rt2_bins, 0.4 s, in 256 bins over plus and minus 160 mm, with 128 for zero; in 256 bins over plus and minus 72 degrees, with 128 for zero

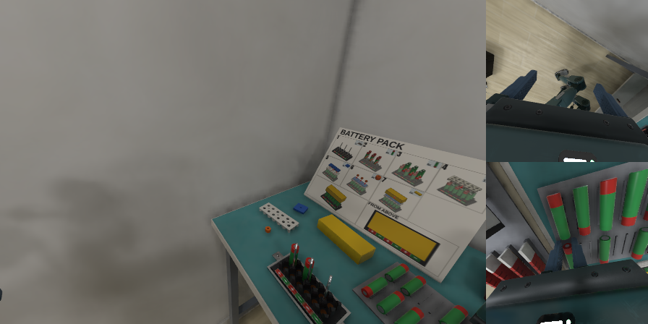R 338 -346 21, 8 -9 -99, 79 62 1, 18. L 141 469 140, 0 0 -100, 87 -50 0, 110. Base. Head 14 25. Camera 119 22 444, 88 22 -42, 24 -97 0

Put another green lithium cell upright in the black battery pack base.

0 128 128 138 128 128 128 234 128 128 128 128 128 128 0 128 128 128 128 128
